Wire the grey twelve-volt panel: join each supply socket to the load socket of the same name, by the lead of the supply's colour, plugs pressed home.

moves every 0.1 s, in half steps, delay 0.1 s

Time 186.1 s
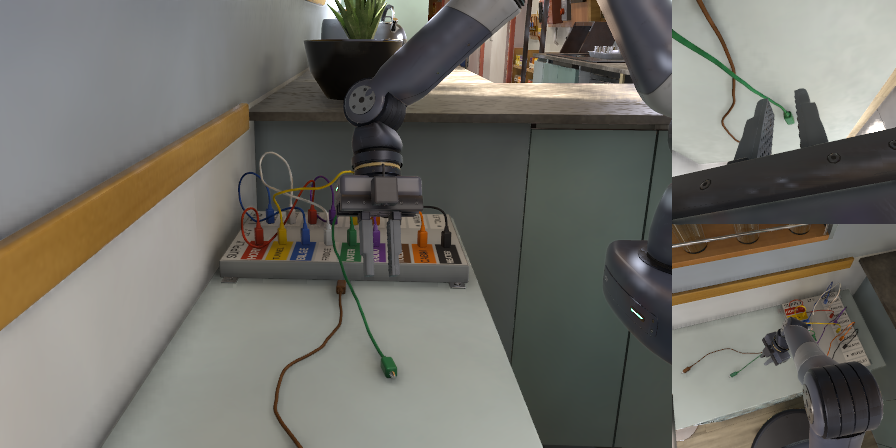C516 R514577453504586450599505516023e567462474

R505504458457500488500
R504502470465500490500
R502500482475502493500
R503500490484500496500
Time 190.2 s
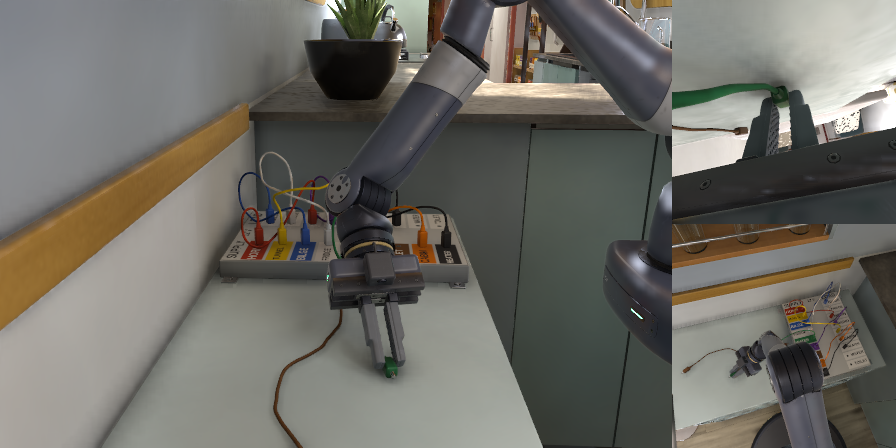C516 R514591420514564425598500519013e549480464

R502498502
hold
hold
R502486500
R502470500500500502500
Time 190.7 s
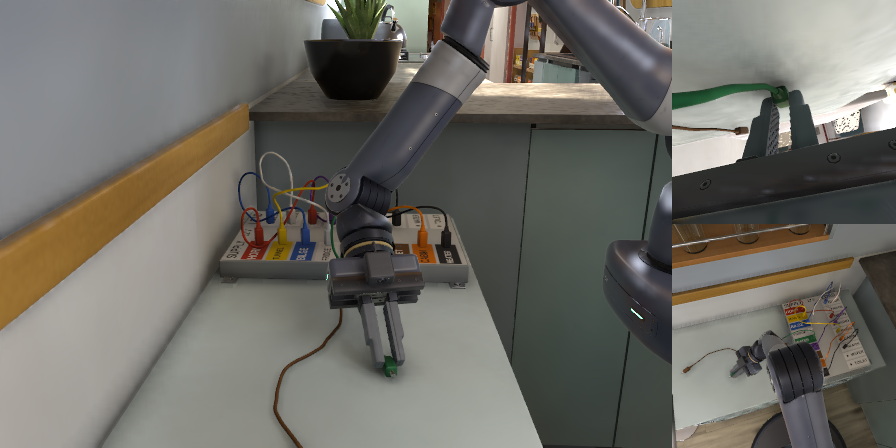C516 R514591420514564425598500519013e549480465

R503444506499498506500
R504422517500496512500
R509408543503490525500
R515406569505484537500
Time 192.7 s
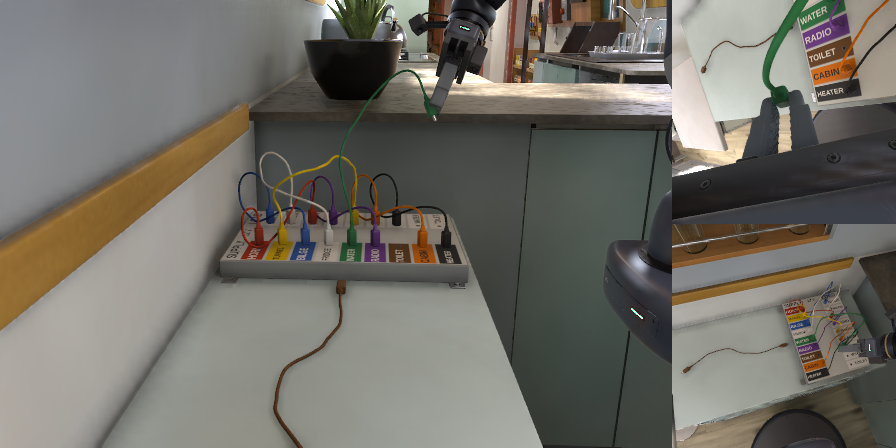C516 R537530517461579453498550586013e607445484

R539526620532474532500
R538542614534474533500
R530572595534474531500
R519600569535476529500
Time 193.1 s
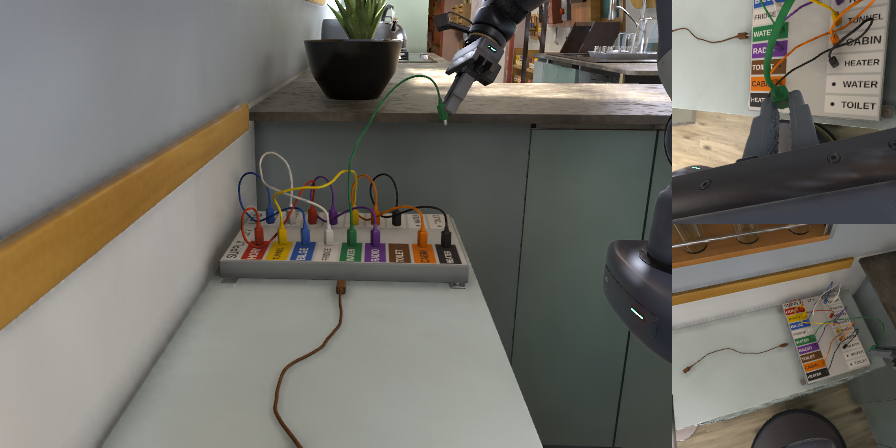C516 R546536542450578463470524592013e608448496

R504618533529480522500
R492624503524486517500
R482620486515492508500
R472608480
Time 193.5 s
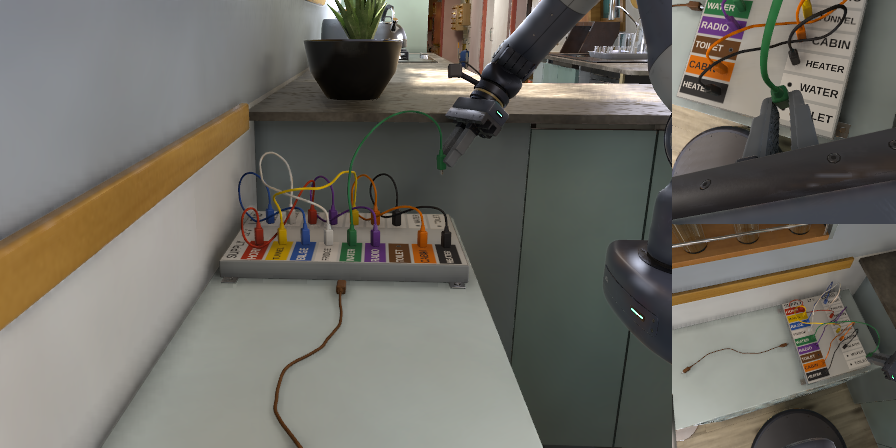C516 R546562548442576471456501590013e605456509

R463582477
R459554477
R466530482
R479516489
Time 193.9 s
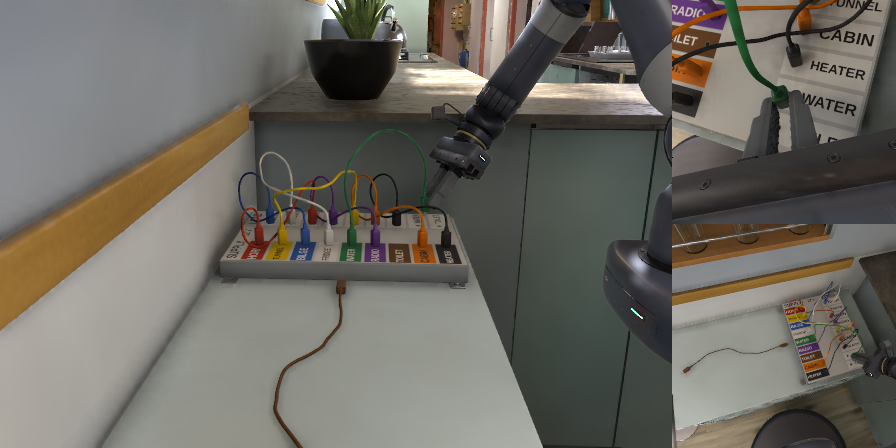C516 R538578543443577472456500590013e596463517

R491506495500500502500
hold
hold
hold
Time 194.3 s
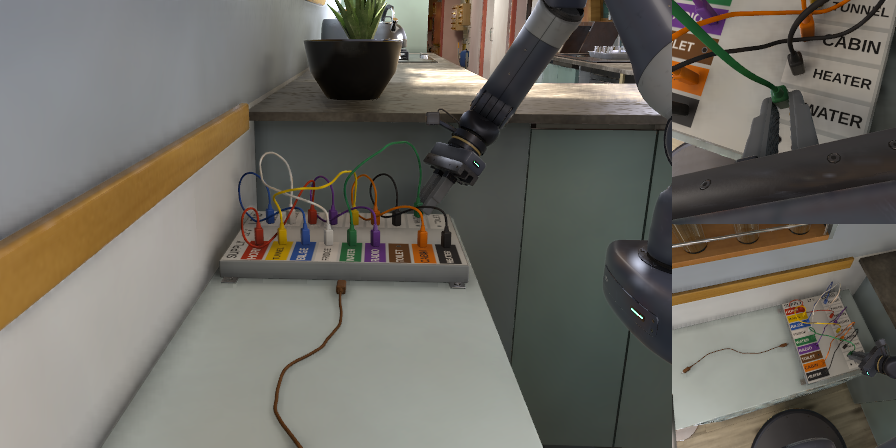C516 R536579542442577472456500590013e594465517

hold
hold
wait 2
R498500498497500506500
R498502498495500511500
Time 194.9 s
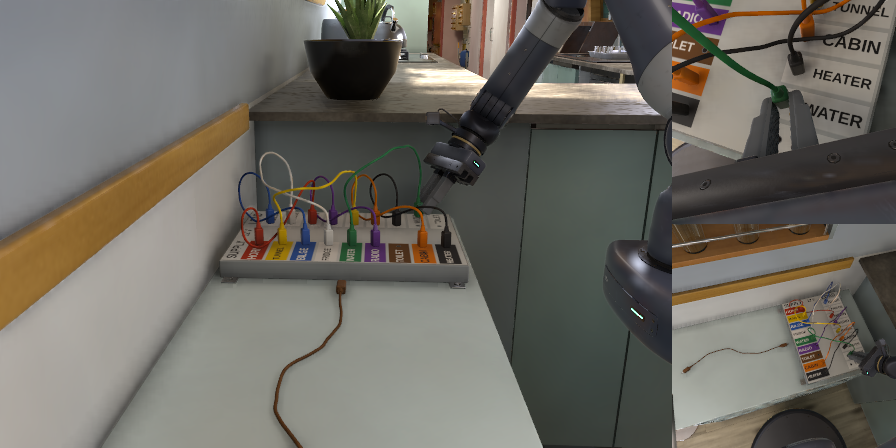C516 R536579542442577472456500590013e594465517

R500502500497500510500
hold
hold
hold
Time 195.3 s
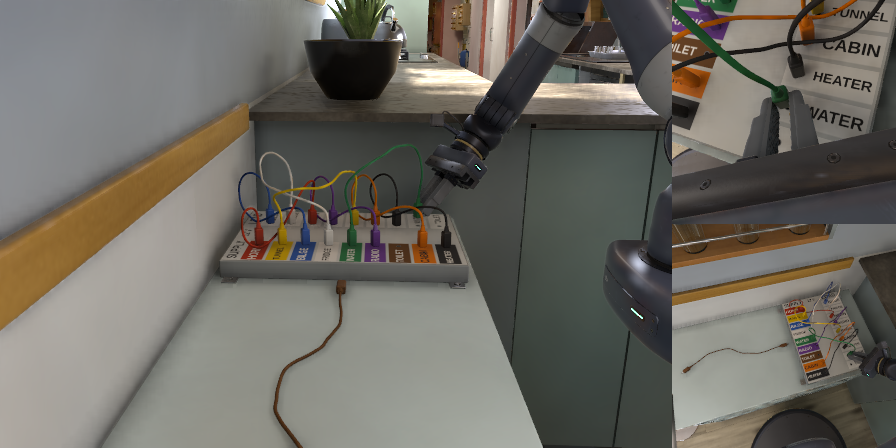C516 R536579542438572470456499590013e595466519

hold
hold
R500504500
R502510500
R502512500
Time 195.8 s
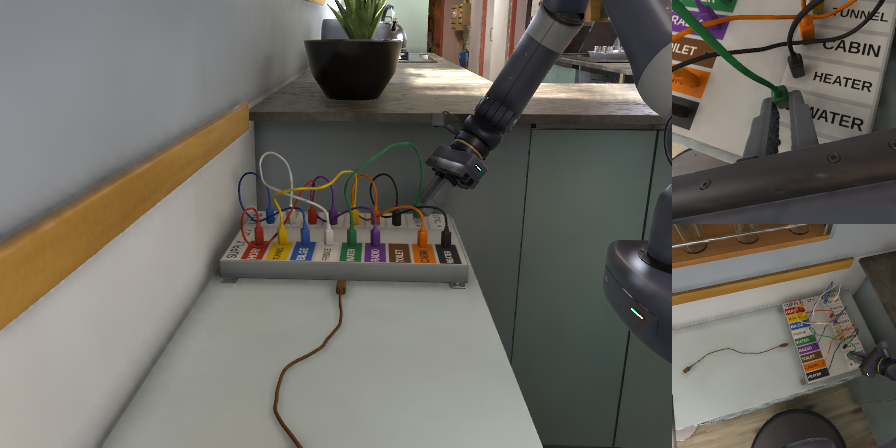C516 R536580542438572470456499590013e594467520

R500512498
R500514498
R502514498
R500510498
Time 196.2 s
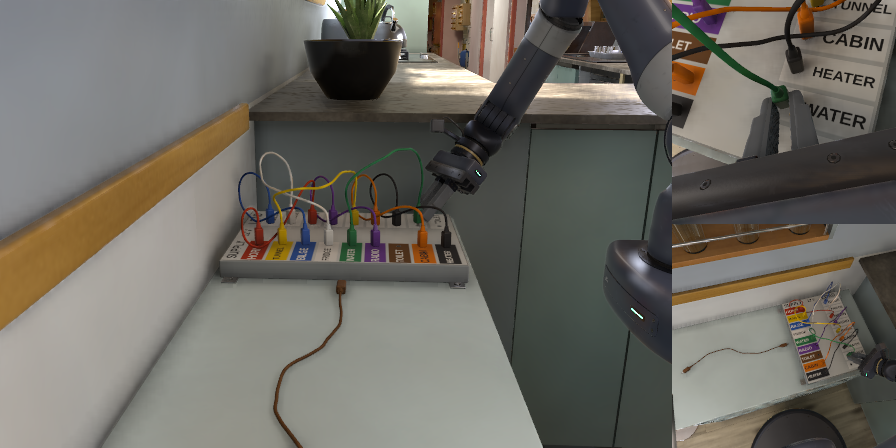C516 R536582543438572470456499590013e594468521

R500506498
hold
hold
hold
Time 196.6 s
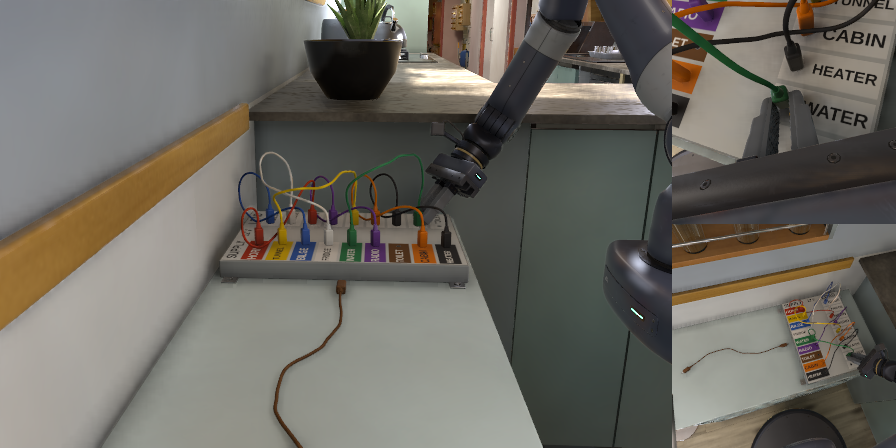C516 R536584543438572470456499590013e594469522

hold
R500504498
R500506498
R500508498
R500510498
hold
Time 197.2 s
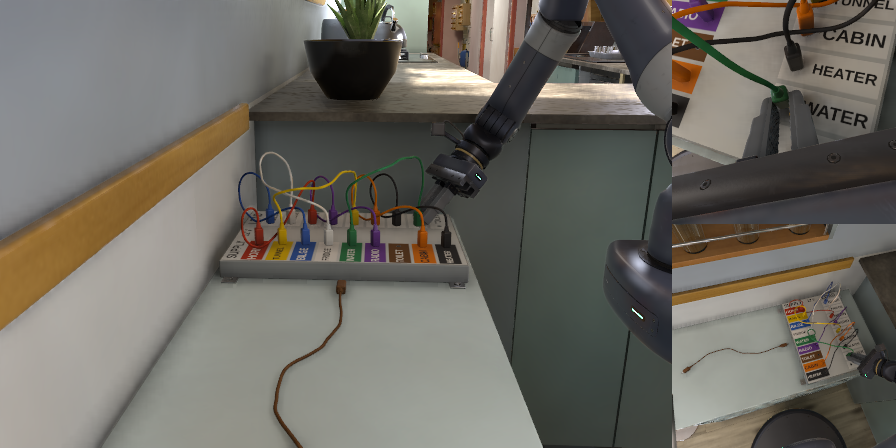C516 R536584543437572470456499590013e594469522

hold
R500506498
R500502498
hold
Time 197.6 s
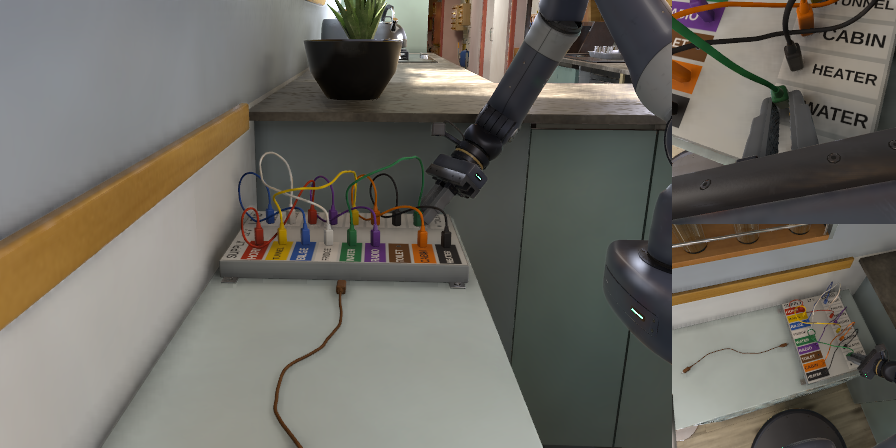C516 R536584543437572470456499590013e594469522

R500500498
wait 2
R500500498500500500510
R500500498500500500506
hold
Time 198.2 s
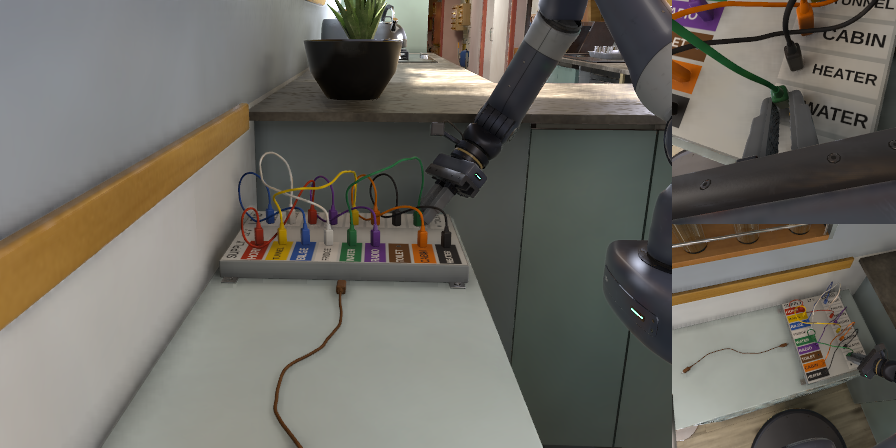C516 R536584543438572470456499590013e594469522

R500498500
R504494502503500494500
R513488506508500483500
R527472511508500481500
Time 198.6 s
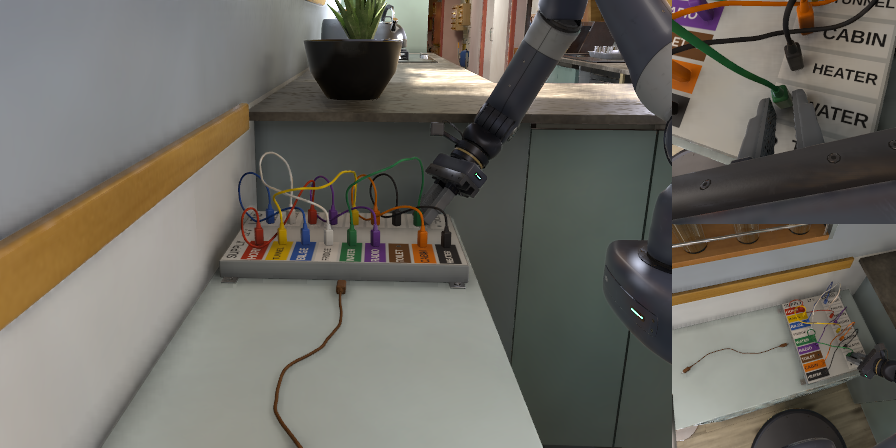C516 R536583543439573470456499590019e594468521

R542454519
R549430524501500504500
R548404522500498512500
R536388517511496511504
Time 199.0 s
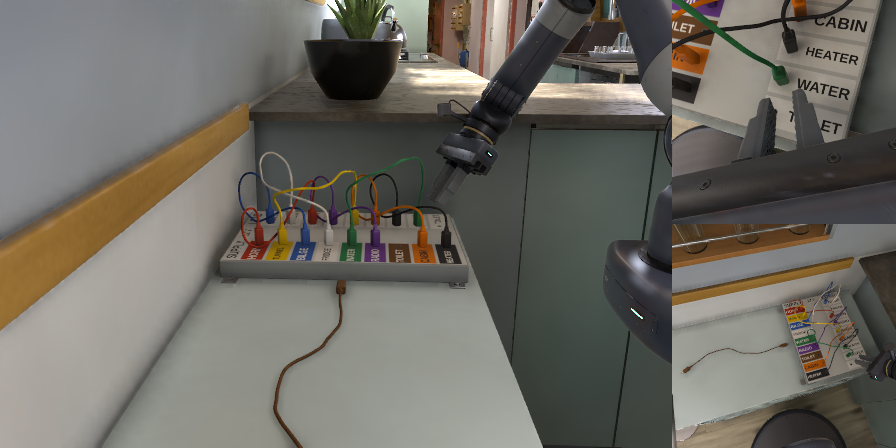C516 R544573547444578474456499590019e600461515

R523382511526492505500
R503384490534490498500
R479396463537488493500
R455416438541488491500
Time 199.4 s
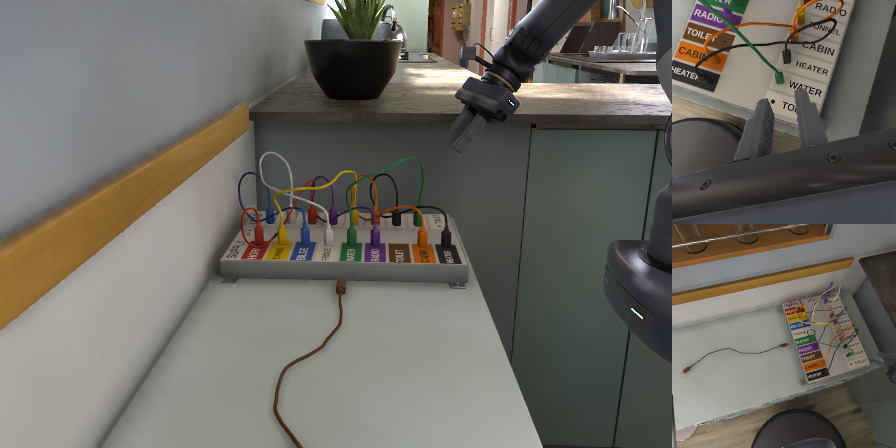C516 R549548548441579483452482586023e610449498

R440444420542488489500
R431466409540488487500
R426482404538486485500
R424492402538486483500
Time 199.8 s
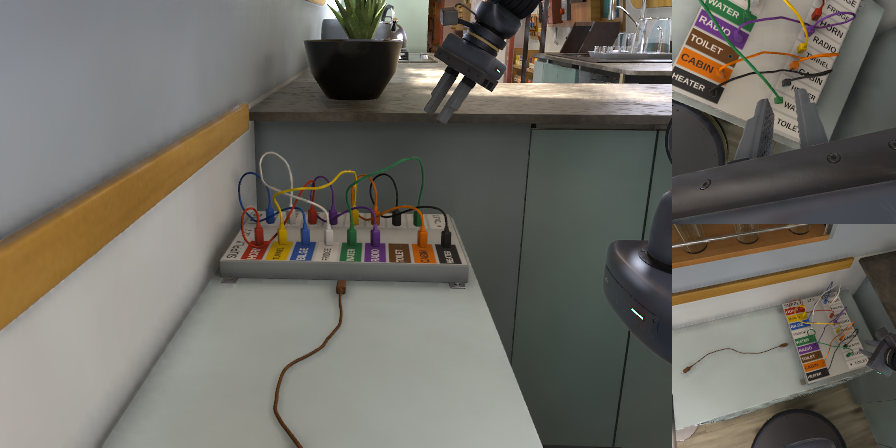C516 R537535532449586504442462572023e615442474

R424500402537486482500
R426506402535486480500
R426512404535486478500
R428522404535486478500
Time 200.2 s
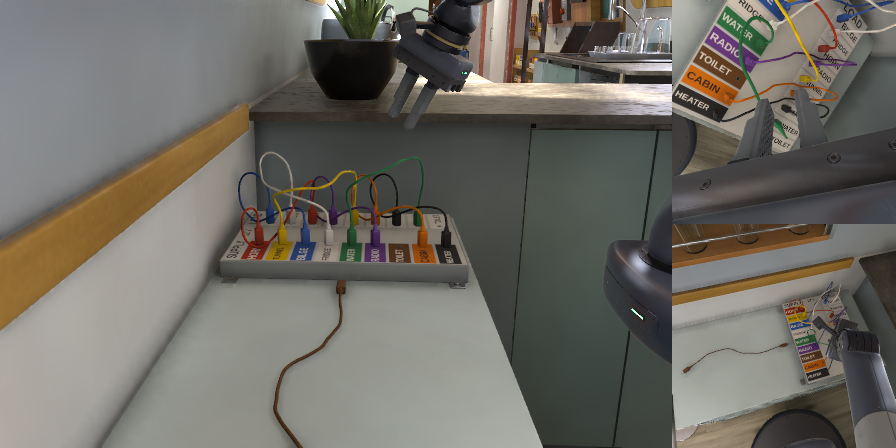C516 R521534510460589524429454553023e613442468

R431532407533486478500
R437546411531488476500
R446566417532488472500
R461586428530488472500
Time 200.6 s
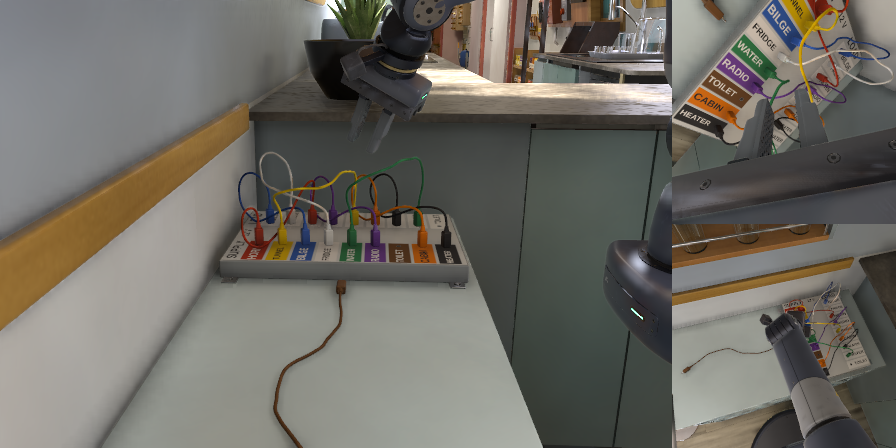C516 R506542489473586543416457533023e593446464

R475600442528488471500
R488610454528488469500
R494608465526488467500
R499596476525490465500
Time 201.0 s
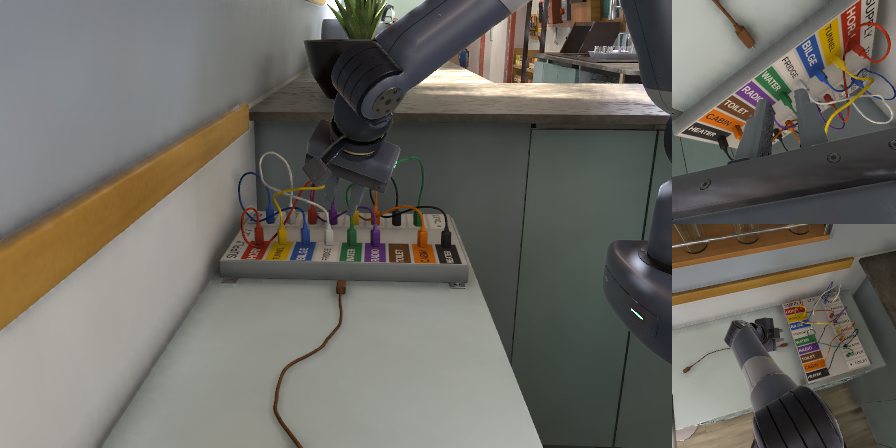C516 R500563475487579560406472517023e569460453

R502578482525492465500
R504556486520494470500
R503536492515494478500
R500516498508496487500
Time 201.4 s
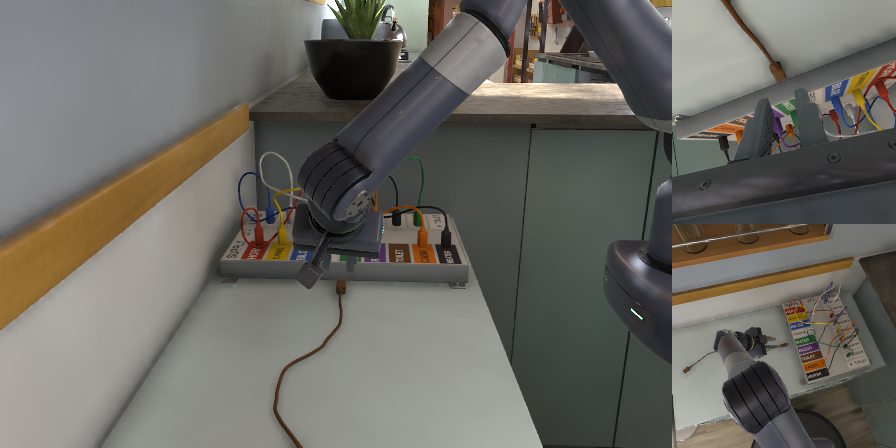C516 R500581471502568574400494508023e553478444

R500504500
hold
hold
hold
hold
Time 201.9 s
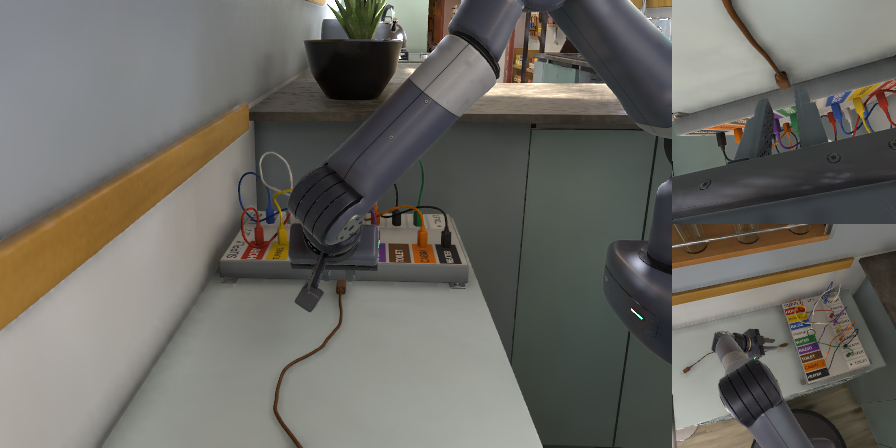C516 R499583470505565576400500506023e551482442

R504498502
R503498504
hold
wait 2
R503500510
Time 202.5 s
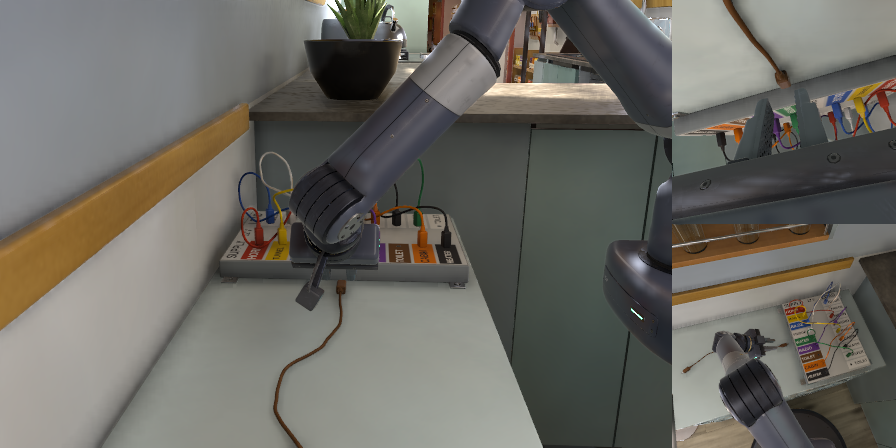C516 R500583471504565576400500506023e551482443

R503504523
R505510539
R506518549
R505524543
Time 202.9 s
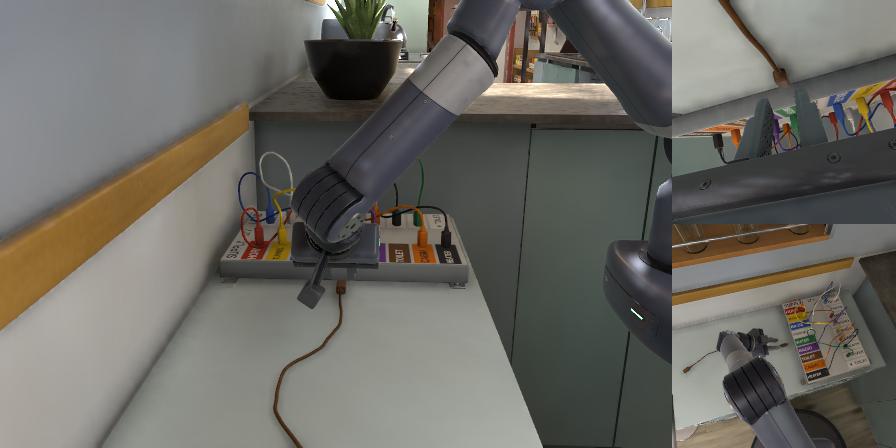C516 R500584475505565576400500506023e550482445

R502530529
R500524512
R501516504
R502506500
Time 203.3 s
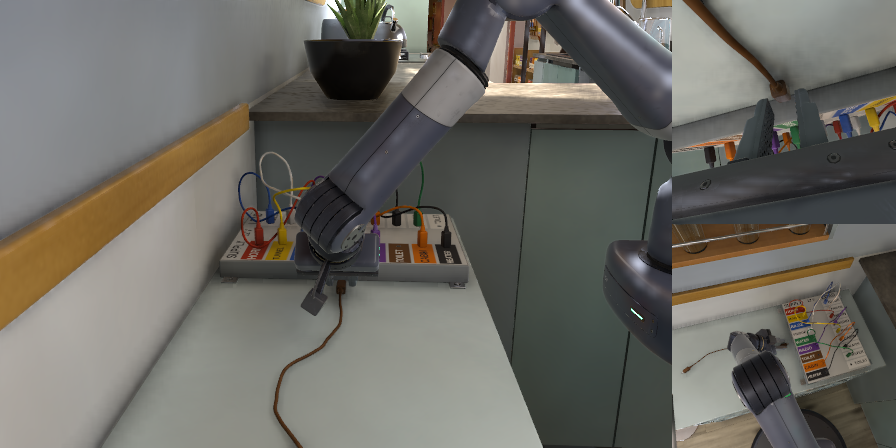C516 R500590482505565576400500506023e547485448

hold
hold
R502500500500498500477
hold
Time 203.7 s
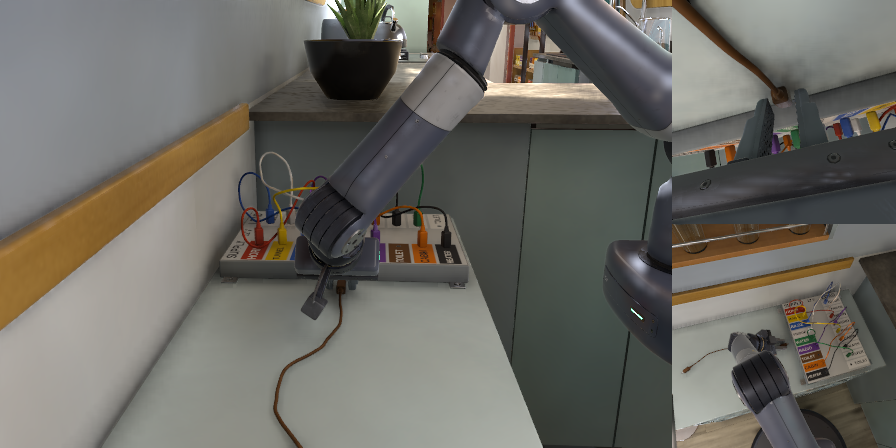C516 R500591482504565576400500506023e547485448

R502498500500500500500
hold
hold
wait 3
R502494500
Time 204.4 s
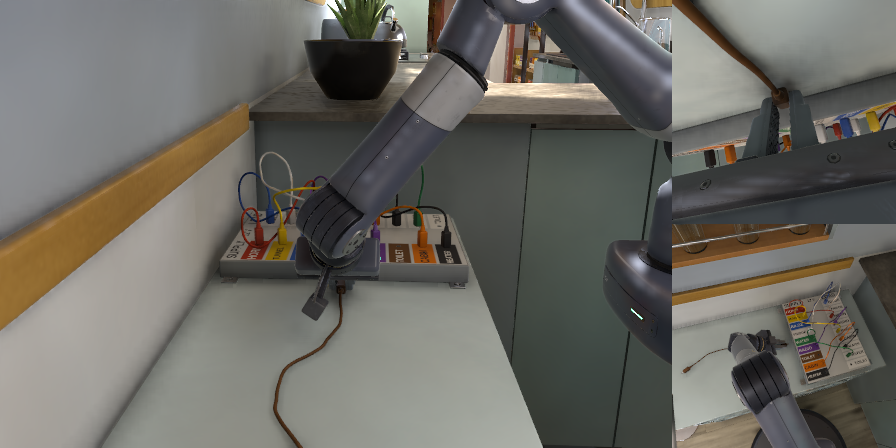C516 R500591482504565576400500505013e547485448

R500490500
R501480496
R501472494500502502500
R503464494499508510500
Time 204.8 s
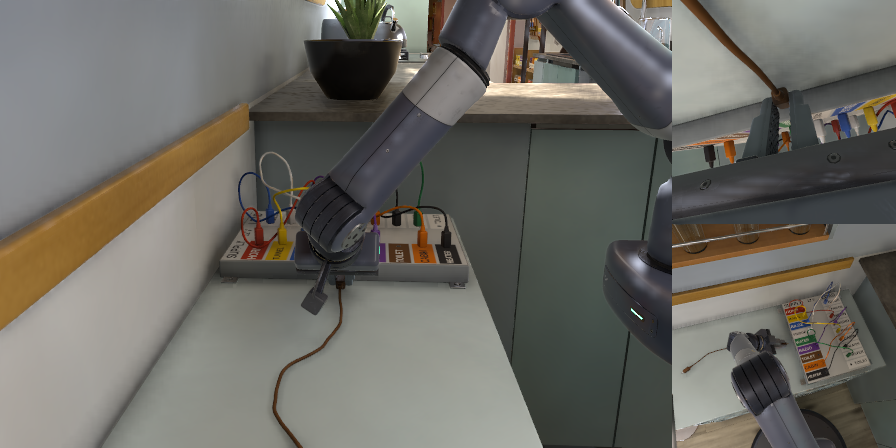C516 R500588481504565576400500505013e548484448

R505458495499516522500
R509456495499530542500
R514460498497544558500
R523468507495552568500
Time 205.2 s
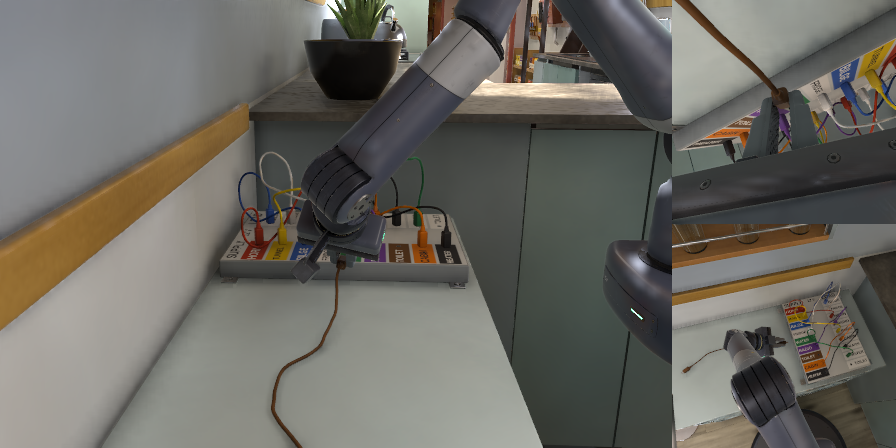C516 R501580480502566575405477523013e553477448

R532476514495554570500
R536486519493556572500
R538492521491558571500
R537496523489558569500
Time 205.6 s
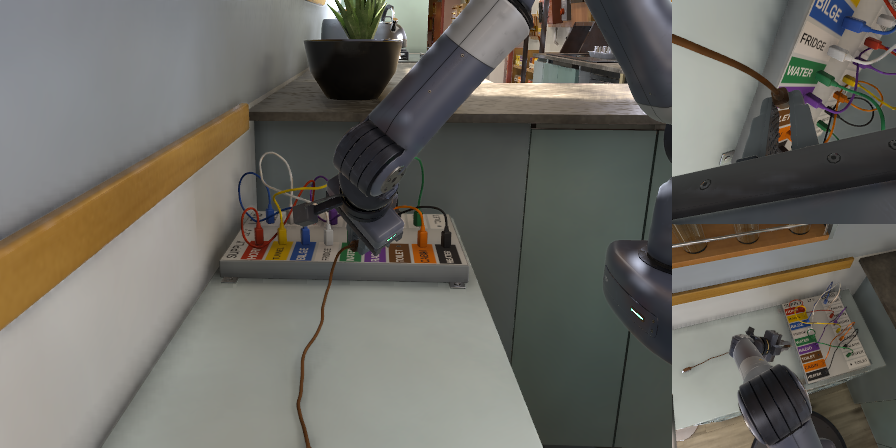C516 R508576483496570572446438557013e560468451

R539500523489558569500
R539502523487560567500
R537502523485560567500
R535504525485560567500
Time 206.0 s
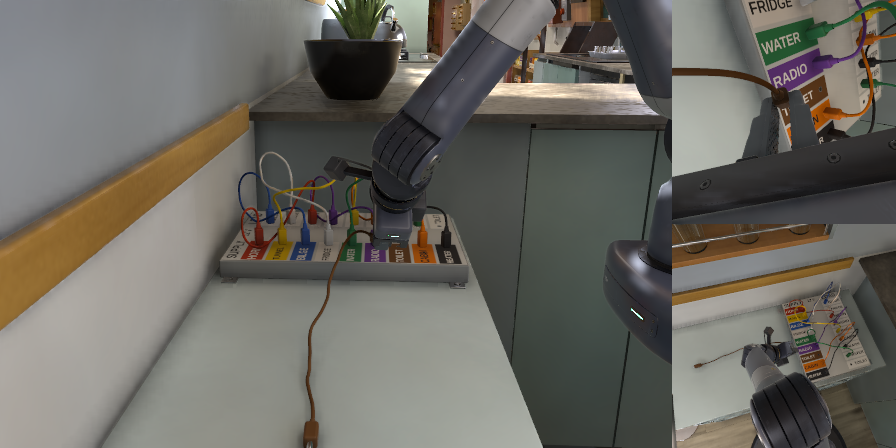C516 R516576488491573568511433573013e566462455

R535504527484562564500
R535504529482562564500
R530504532482562564500
R526504536482562562500
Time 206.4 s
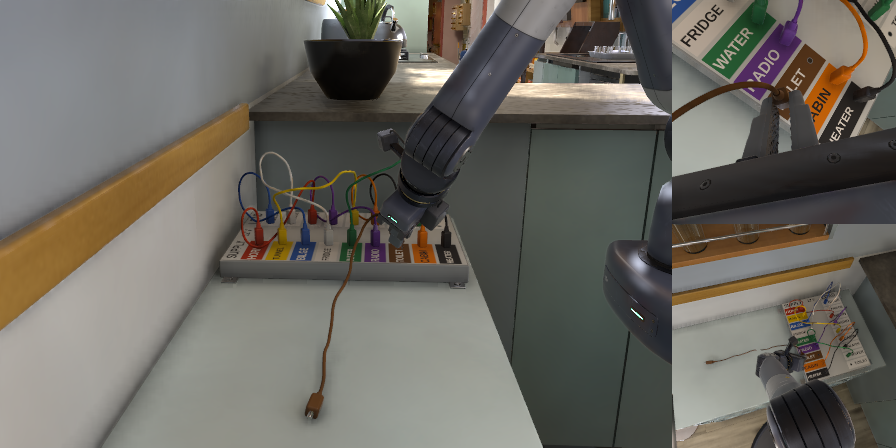C516 R523577494485575564570462560013e571458459

R520504537483556554500
R511506540487540539500
R505506543491524523500
R497504542497512512500
